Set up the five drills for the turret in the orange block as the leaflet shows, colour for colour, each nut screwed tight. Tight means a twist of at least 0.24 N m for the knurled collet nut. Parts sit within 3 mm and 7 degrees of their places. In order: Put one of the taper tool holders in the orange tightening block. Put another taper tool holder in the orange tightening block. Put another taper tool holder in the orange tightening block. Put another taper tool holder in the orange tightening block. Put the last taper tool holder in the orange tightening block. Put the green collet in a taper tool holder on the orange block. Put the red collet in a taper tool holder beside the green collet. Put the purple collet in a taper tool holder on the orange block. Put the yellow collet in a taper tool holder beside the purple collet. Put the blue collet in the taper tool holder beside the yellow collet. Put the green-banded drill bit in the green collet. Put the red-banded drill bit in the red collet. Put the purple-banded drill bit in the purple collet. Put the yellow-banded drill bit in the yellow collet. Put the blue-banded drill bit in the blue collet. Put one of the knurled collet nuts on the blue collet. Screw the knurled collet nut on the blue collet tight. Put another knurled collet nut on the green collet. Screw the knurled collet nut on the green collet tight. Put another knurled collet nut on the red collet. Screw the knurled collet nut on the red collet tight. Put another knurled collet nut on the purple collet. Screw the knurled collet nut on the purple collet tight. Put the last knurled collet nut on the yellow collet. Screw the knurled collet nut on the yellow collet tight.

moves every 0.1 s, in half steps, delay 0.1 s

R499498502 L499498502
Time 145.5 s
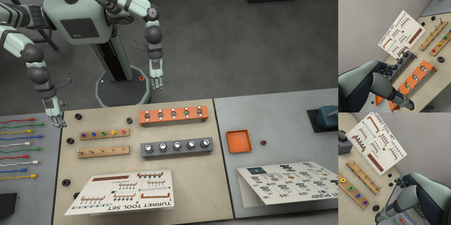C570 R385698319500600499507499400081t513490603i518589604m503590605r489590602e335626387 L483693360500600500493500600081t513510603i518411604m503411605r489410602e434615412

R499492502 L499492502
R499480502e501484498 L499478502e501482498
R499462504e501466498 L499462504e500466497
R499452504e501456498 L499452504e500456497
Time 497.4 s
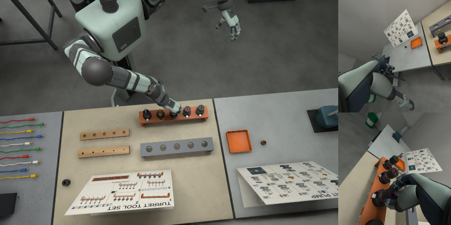C570 R506735337501600499592499461027t512520604i520558605m505560605r492535548e443630332 L567683415500600499430500571081t513510603i518411604m503411605r489410602e494604424

hold
Rr500501499
R497498500500502500500t502516495i499493498m499489496r500501500
R497500500500506500500t503528490i498487496m499483494r500500501
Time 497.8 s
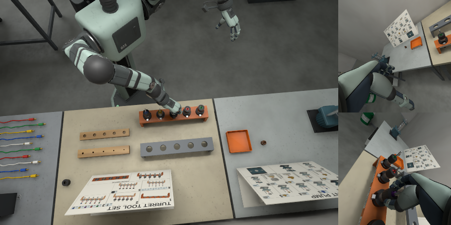C570 R506735337501600500591499459027t512520604i520558605m506560606r492536547e444630333 L566683415500600499430500571081t513510603i518411604m503411605r489410602e494604424

R499504502500512500500t505538482i498481493m499478490
R499502502500520500500t504535484i498483494m499480491
R497502500500526500500t503529488i498487496m499483493r500501499
R499502502500528500500t504533486i498485495m499481492
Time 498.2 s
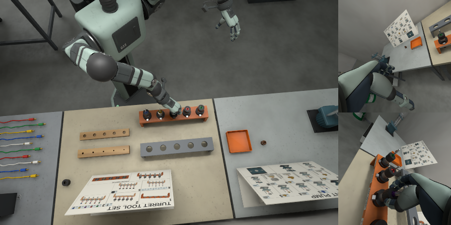C570 R506735337501600500586499449025t512521604i520557605m505559605r492536548e446629335 L566683415500600499430500571081t513510603i518411604m503411605r489410602e494604424

R497502500500530500500t504529488i498487496m500483493
R497502500500530500500t504533486i498485495m500481492
R497502500500530500500t505536483i497483494m500479491
R497502500499530502500t505538482i498482494m499478490
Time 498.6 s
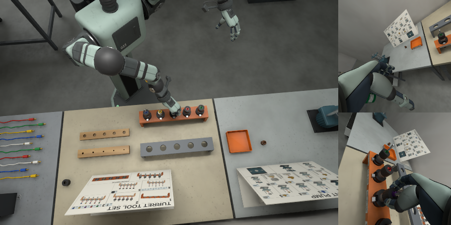C570 R506735337501600500574499433025t512520604i520557605m505559605r492537547e451630340 L566683415500600499430500571081t513510603i518411604m503411605r489410602e494604424

R497502500502530501500e522512517
R497502500502528501500
R497502500500528500500t506538481
R497502500500530500500
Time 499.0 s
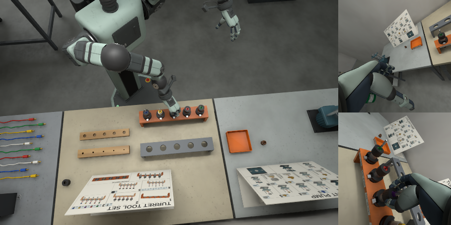C570 R506735337501600500559499419024t510521604i522556605m503559605r492537547e456631345 L566683415500600499430500571081t513510603i518411604m503411605r489410602e494604424

R497502500500530500500
R497502500500530500500
R497502500500530500500t509537482
R497502500502530501500
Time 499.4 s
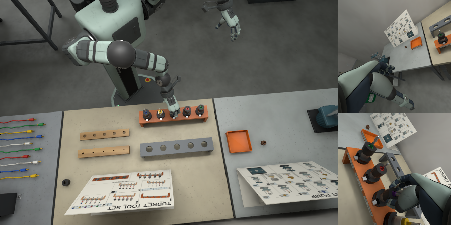C570 R506735338501600499540499408024t508521604i522556605m503559605r492537547e460633349 L566683415500600499430500571081t513510603i518411604m503411605r489410602e494604424

R497502500502530501500
R497502500500528500500
R497502500500530500500t511538481i495483493
R496502499500530500500
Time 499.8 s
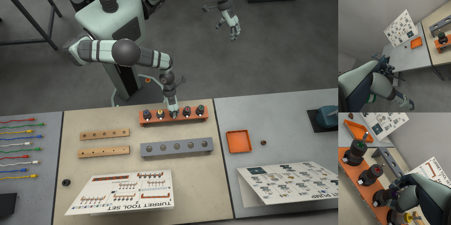C570 R507735337501600499521499402024t508521604i522556605m503559605r492537547e463635352 L566683415500600499430500571081t513510603i518411604m503411605r489410602e494604424

R496502499502530501500
R494502500502530501500
R494502500500530500500
R494502500500524500500t514538481
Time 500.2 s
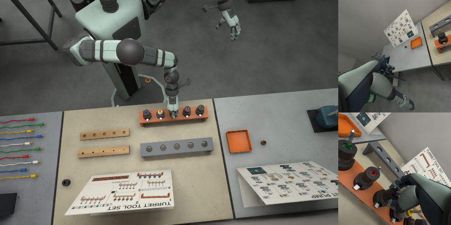C570 R507735337501600500500500400024t507521604i520556604m503559605r492537547e466637355 L567683415500600499430500571081t513510603i518411604m503411605r489410602e494604424

R494502500502516501500
R493502502502512501500
R497498500500498500500
Rt516538481
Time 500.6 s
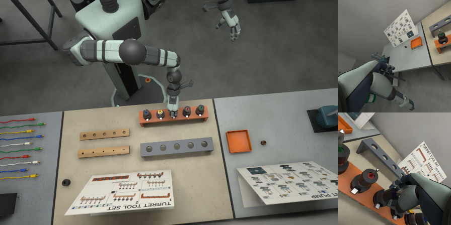C570 R507735337501600499491500400024t506521603i520556604m503559605r492537547e467639356 L567683415500600499430500571081t513510603i518411604m503411605r489410602e494604424

hold
hold
hold
Rt514533486i497485495m501482492
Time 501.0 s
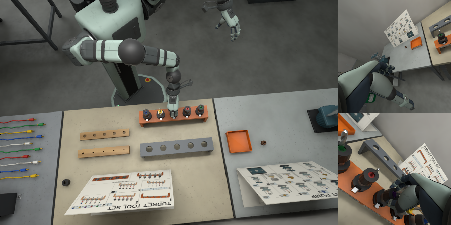C570 R507735337501600499494499400024t507521604i520556604m503559605r492537547e467639356 L566683415500600499430500571081t513510603i518411604m503411605r489410602e494604424

Rt506513497i499494499m501493498
Rt500499500i500501500m499500500
Rm499500500
Rt501500500m499500500
Rt501500500i500501500m500501500
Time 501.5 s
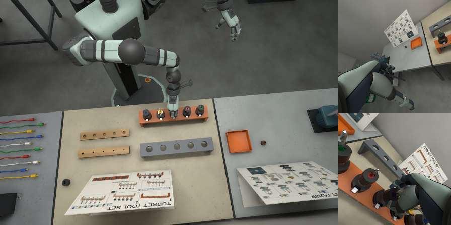C570 R507735337501600499494500400028t506519604i521558605m503561606r492537547e467639356 L566683415500600499430500571081t513510603i518411604m503411605r489410602e494604424

Rt501498500i500502500m500502500
Rt503494500i500507500m501506499r500499502
Rt505490500i499513500m502509499r500498505
Rt504493501m502507500r500498505
Rt503496500i500505500m501503500r500498505
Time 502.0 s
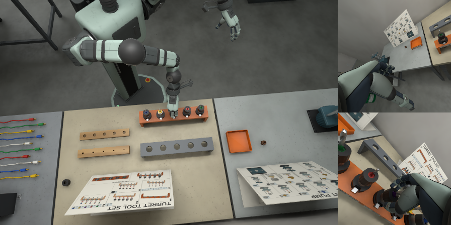C570 R507735337501600500493500400040t509513604i520565605m503567605r492536549e467639356 L566683415500600499430500571081t513510603i518411604m503411605r489410602e494604424

Rt502500500i500499500m501499500r500499504
hold
Rr500500502
hold
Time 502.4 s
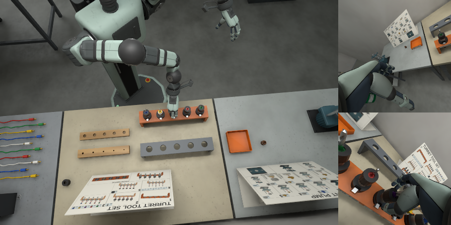C570 R507735337501600500493500400046t512510604i520569605m505569605r492534555e467639356 L566683415500600499430500571081t513510603i518411604m503411605r489410602e494604424

hold
R496474499t500497500i500503500m500503500
R496450499t500495500i500505500m500505500
R496432502
R496430502
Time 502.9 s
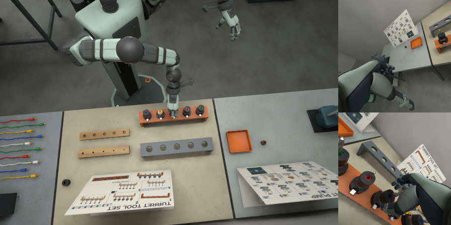C570 R507730337501600499493500400051t512508604i520571605m505571605r492534555e465635356 L567683415500600499430500571081t513510603i518411604m503411605r489410602e494604424

R493430499
R487436494
R463458478500502500500
R434480460e453462475
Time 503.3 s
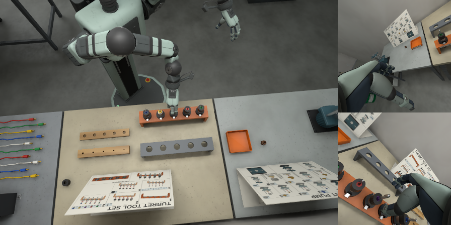C570 R506716337501600500493500400056t512505604i520574605m505573605r492534555e459626357 L566683415500600499430500571081t513510603i518411604m503411605r489410602e494604424

R406502444500502500500e443466458
R387516435500504500500
R378526430
R379530431500504500500
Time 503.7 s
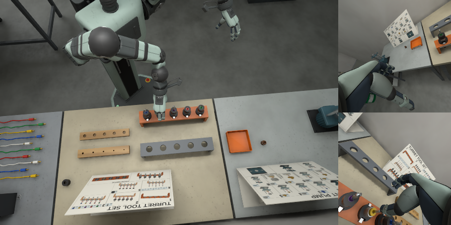C570 R489715326501600499491499400056t512505604i520574605m505573605r492534555e448619348 L566683415500600499430500572081t513510603i518411604m503411605r489410602e494604424

R379532431500504500500
R381534433500506500500
R381534433e416520432
R379534431500504500500e405526432
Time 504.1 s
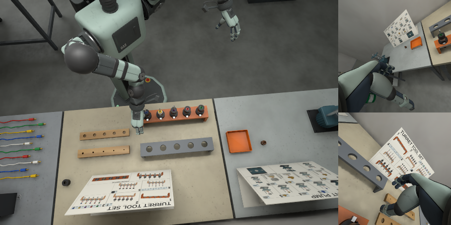C570 R464722312501600500488500401056t512505604i520574605m505573605r492534555e433619334 L566683415500600499430500571081t513510603i518411604m503411605r489410602e494604424

R379532431500506500500e393530440
R381532430500506500500
R384532432500504500500
R382532431499504502500
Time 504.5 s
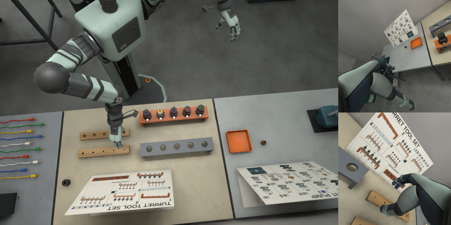C570 R439730297501600500485500401056t512505604i520574605m505574605r492534555e410625322 L566683415500600499430500572081t513510603i518411604m503411605r489410602e494604424

R381532433499506502500
R381532433499506502500
R382534434500504500500
R384536435500504500500e442514518
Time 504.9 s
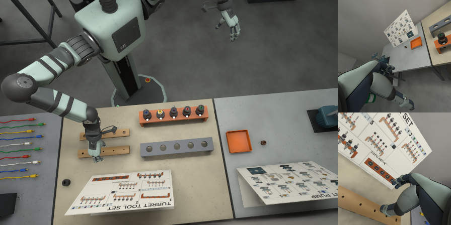C570 R414737282500600500481500402056t512505604i520574605m505574605r492534555e381634320 L566683415500600499430500572081t513510603i518411604m503411605r489410602e494604424

R383536437500504500500e499488507
R382530434499504502500e525490493
R384532432499504502500e506518487
R384536432e479546487
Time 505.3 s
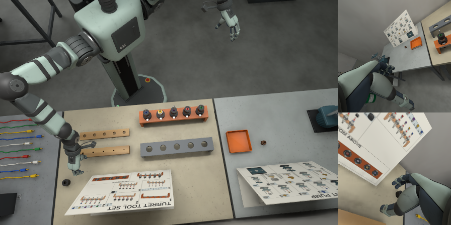C570 R390745268500600500478500402056t512505604i520574605m505574605r492534555e376635322 L566682415500600499430500571081t513510603i518411604m503411605r489410602e495604424

R391542439498504499500
R403544447
R433542465
R460536478
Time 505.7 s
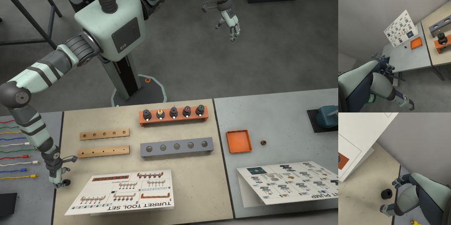C570 R367753254500600500476500403056t512505604i520574605m505574605r492534555e370647319 L566682415500600500430500571081t513510603i518411604m503411605r489410602e494604424

R484520491
hold
R500498503
hold
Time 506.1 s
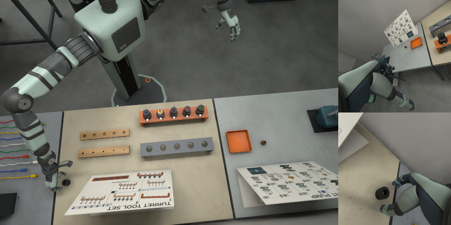C570 R361759251499600500476500403056t512505604i520574605m505574605r492534555e368654318 L566683415500600500430500571081t513510603i518411604m503411605r489410602e495604424

hold
hold
R502496504
R503496505
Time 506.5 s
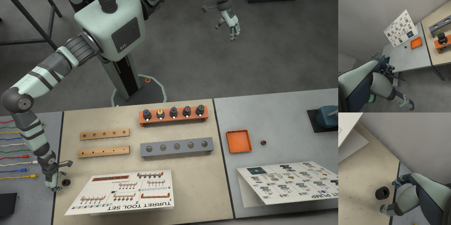C570 R361759251500600500476500403056t512505604i520574605m505574605r492534555e368654318 L566683415500600500430500571081t513510603i518411604m503411605r489410602e494604424

hold
hold
hold
R503502497
R505506491499500502500
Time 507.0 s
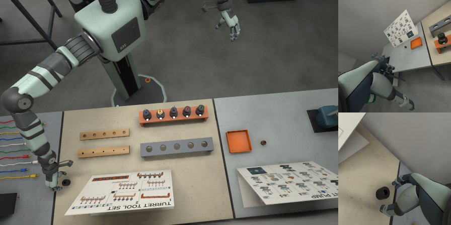C570 R362759251500600500476500403056t512505604i520574605m505574605r492534555e368653318 L566683415500600500430500571081t513510603i518411604m503411605r489410602e494604424

R505512491
R503516497
R500510500
R499502502
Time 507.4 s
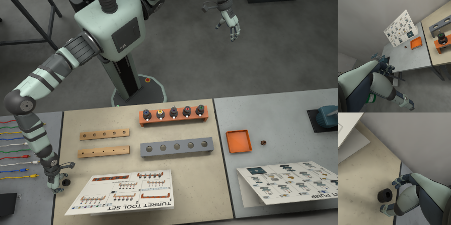C570 R363762250499600500476499403056t512505604i520574605m505574605r492534555e368657318 L566683415500600500430500571081t513510603i518411604m503411605r489410602e494604424

hold
hold
R503508503t501503500i500497500m500498500
R500520503t501507500i500493500m500495500e490526502
R497520503t500510500i500490500m500492500e490526502
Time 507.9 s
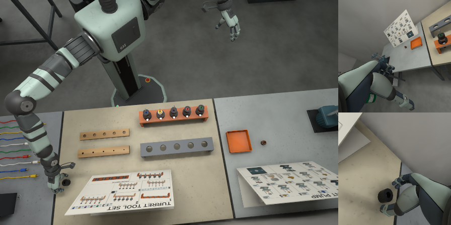C570 R363763249499600499476499403055t512506604i520573605m505573605r492534555e367659318 L566683415500600500430500571081t513510603i518411604m503411605r489410602e494604424

R497510503t500511500i500489500m500490500e493516502
R500502503t500511500i500489500m500489500
Rt500501500i500499500m500497500
Rt500503500i500499500m500499500r500500499
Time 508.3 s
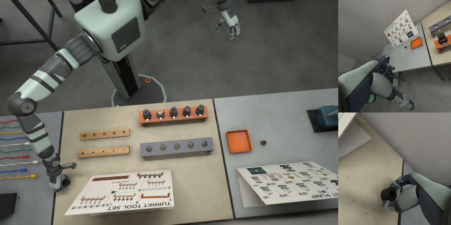C570 R362766250499600500476499403031t513517604i520561605m505562605r492534555e366662318 L566682415500600500430500572081t513510603i518411604m503411605r489410602e494604424

Rt501508498i499497499m500498499r500500497
Rt501514497i499493499m500494498
Ri499493499m500494498
R502494504i499492499m500493499r500500498
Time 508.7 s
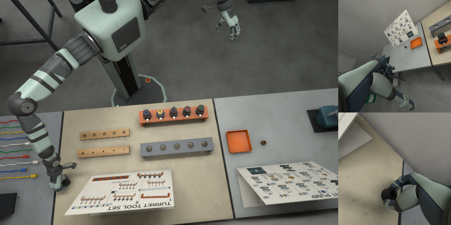C570 R363766250499600500476499403028t513520604i520560605m505561605r492534553e366662318 L566683415500600500430500571081t513510603i518411604m503411605r489410602e494604424

R508476507500494500500t501512497m500493498r500500498
R518454513500484500500r500500498
R543440530500466500500m500494498r500500498
R567440551500450500500
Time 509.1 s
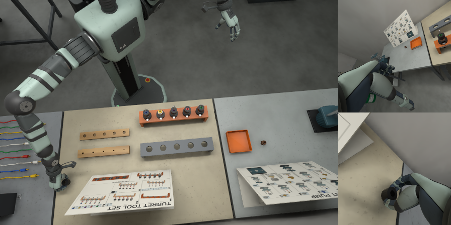C570 R364762250499600500481499402027t513520604i520559605m505560605r492534551e367657318 L566682415500600500430500571081t513510603i518411604m503411605r489410602e494604424

R585444564500436500500r500500498
R597450572500424500500
R601454573500414500500
R604458573500406500500r500501499e522460509
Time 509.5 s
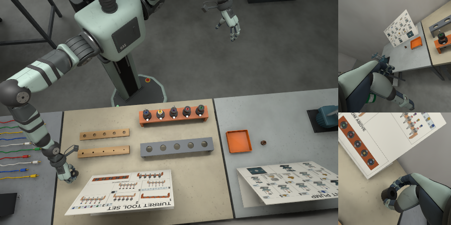C570 R381751262499600499524499403027t513519604i520559605m505560605r492534549e373641320 L566683415500600500430500571081t513510603i518411604m503411605r489410602e495604424

R605458574501400498500
R604460573501398498500
R604462573500396500500
R604462573500396500500r500501499
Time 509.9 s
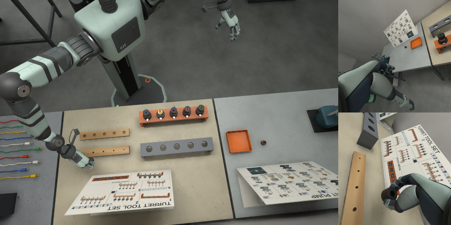C570 R402742276499600499580500440027t513519604i520559605m505560605r492535548e379633321 L566682415500600500430500571081t513510603i518411604m503411605r489410602e494604424

R599462569501398498500
R599462569503396500500
R597464569502396501500
R598464570500396500500
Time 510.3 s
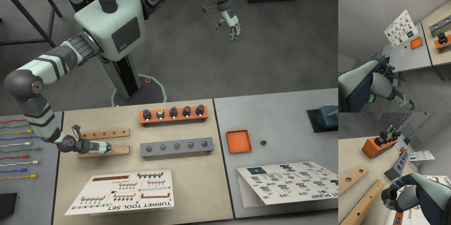C570 R423735290499600498600501508027t513519604i520559605m505560605r492536547e393628320 L566683415500600500430500571081t513510603i518411604m503411605r489410602e494604424

R600462572501398498500
R601462573503398500500
R603460574502398501500
R604460575500400500500
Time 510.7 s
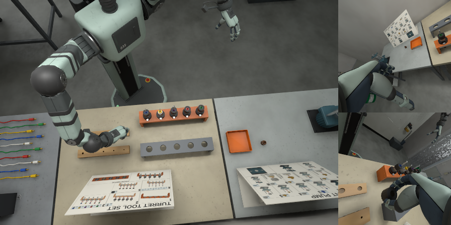C570 R444727304500600499568501573027t513519604i520559605m505560605r492536547e414625322 L566683415500600500430500571081t513510603i518411604m503411605r489410602e494604424

R606460577501404498500
R604462575500412500500
R605464574500418500500
R601468573500426500500
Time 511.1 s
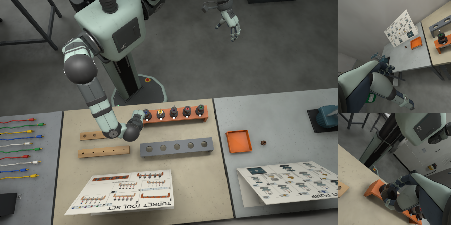C570 R466719320501600499505501600027t513519604i520559605m505560605r492536547e436624332 L566683415500600500430500571081t513510603i518411604m503411605r489410602e494604424

R591478566501438498500
R577492555501454498500
R549512535500476500500
R524526518
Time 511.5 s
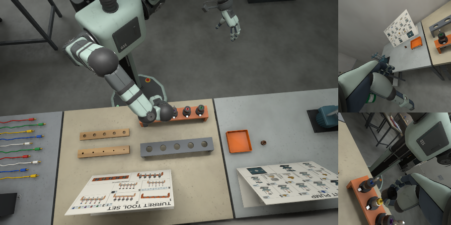C570 R486715333501600500460501592027t513519604i520559605m505560605r492536547e449629339 L566683415500600499430500571081t513510603i518411604m503411605r489410602e494604424

R506522508
hold
hold
hold
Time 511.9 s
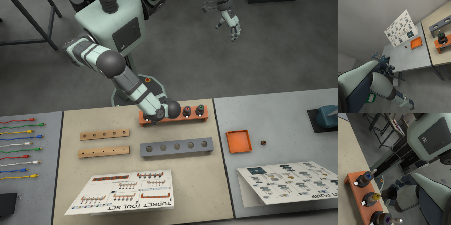C570 R489719336500600499457501590027t513519604i520559605m505560605r492536547e453632339 L566683415500600499430500571081t513510603i518411604m503411605r489410602e494604424

hold
hold
R496500499
hold
hold
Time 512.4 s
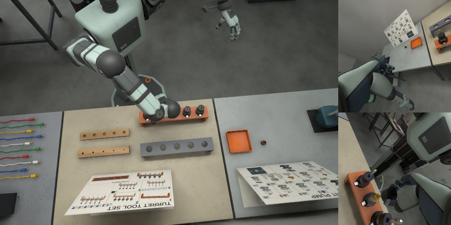C570 R489719336501600499457501590027t513519604i520559605m505560605r492536547e453632339 L566683415500600499430500571081t513510603i518411604m503411605r489410602e494604424

hold
R494516500500500503500
R492532501502500507500
R493544502
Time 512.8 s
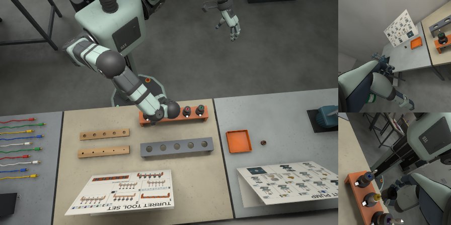C570 R489720335500600499457501590027t513519604i520559605m505560605r492536547e453633339 L566683415500600499430500571081t513510603i518411604m503411605r489410602e494604424

R497546500
R499546502
R497540503
R497526503498500496500t500512497i500493498
